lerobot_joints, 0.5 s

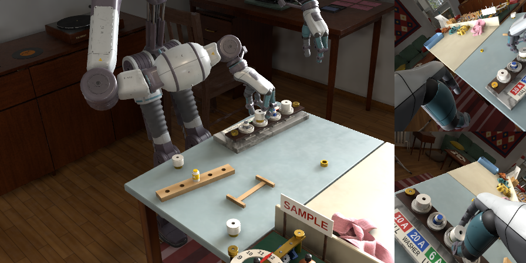R joints 42 37 -60 122 15 -81 57, 543 -38 871, 0 0 -100, 99 17 0, 24, tips 21 27 153, 22 87 155, 9 55 78. L joints 60 75 -68 129 48 -52 42, 536 278 982, -1 -1 -100, -94 35 0, 32, tips 21 -21 153, 22 -94 154, 9 -54 92. Torso joints 550. Base. Camera 1504 -1176 1673, -65 57 -51, 68 73 -6
{"right_j1.pos": 42.4, "right_j2.pos": 37.0, "right_j3.pos": -60.2, "right_j4.pos": 121.9, "right_j5.pos": 15.1, "right_j6.pos": -81.1, "right_j7.pos": 57.1, "right_grip.pos": 21, "right_thumb_x.pos": 20.7, "right_thumb_y.pos": 26.5, "right_thumb_z.pos": 153.1, "right_index_x.pos": 22.2, "right_index_y.pos": 87.2, "right_index_z.pos": 154.5, "right_middle_x.pos": 9.1, "right_middle_y.pos": 55.5, "right_middle_z.pos": 78.4, "left_j1.pos": 60.3, "left_j2.pos": 75.4, "left_j3.pos": -67.8, "left_j4.pos": 128.9, "left_j5.pos": 47.9, "left_j6.pos": -52.3, "left_j7.pos": 42.0, "left_grip.pos": 27, "left_thumb_x.pos": 21.5, "left_thumb_y.pos": -21.5, "left_thumb_z.pos": 153.1, "left_index_x.pos": 21.7, "left_index_y.pos": -94.5, "left_index_z.pos": 154.5, "left_middle_x.pos": 8.9, "left_middle_y.pos": -54.2, "left_middle_z.pos": 92.5, "t1.pos": 549.8, "forward.pos": 0.0, "left.pos": 0.0, "turn_left.pos": 0.0}

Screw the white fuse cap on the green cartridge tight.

{"right_j1.pos": 41.7, "right_j2.pos": 35.0, "right_j3.pos": -61.6, "right_j4.pos": 123.1, "right_j5.pos": 12.1, "right_j6.pos": -83.7, "right_j7.pos": 58.1, "right_grip.pos": 22, "right_thumb_x.pos": 20.9, "right_thumb_y.pos": 25.3, "right_thumb_z.pos": 153.1, "right_index_x.pos": 22.1, "right_index_y.pos": 90.4, "right_index_z.pos": 154.5, "right_middle_x.pos": 8.1, "right_middle_y.pos": 54.5, "right_middle_z.pos": 90.7, "left_j1.pos": 60.3, "left_j2.pos": 75.4, "left_j3.pos": -67.8, "left_j4.pos": 128.9, "left_j5.pos": 47.9, "left_j6.pos": -52.3, "left_j7.pos": 42.0, "left_grip.pos": 27, "left_thumb_x.pos": 21.2, "left_thumb_y.pos": -21.2, "left_thumb_z.pos": 153.2, "left_index_x.pos": 21.8, "left_index_y.pos": -95.0, "left_index_z.pos": 154.4, "left_middle_x.pos": 8.9, "left_middle_y.pos": -54.0, "left_middle_z.pos": 91.6, "t1.pos": 549.8, "forward.pos": 0.0, "left.pos": 0.0, "turn_left.pos": 0.0}
